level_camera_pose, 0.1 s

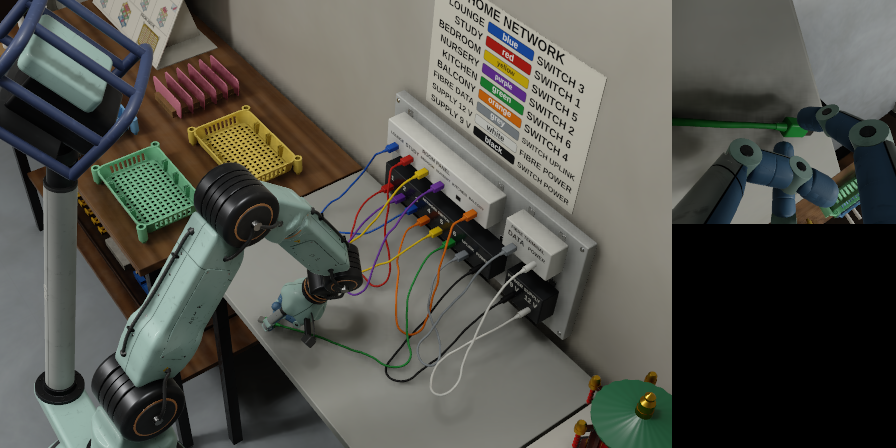R -108 1449 1198, -50 85 19, -79 -53 31, 31, tips 0 28 102, 18 10 147, -18 10 147. Base. Camera 1465, 0 70 72, 100 -1 0
R473862549450585519421447531031t500500500i500500500m500500500 B500500500

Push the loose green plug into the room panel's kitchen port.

R473863549450585519421447531031
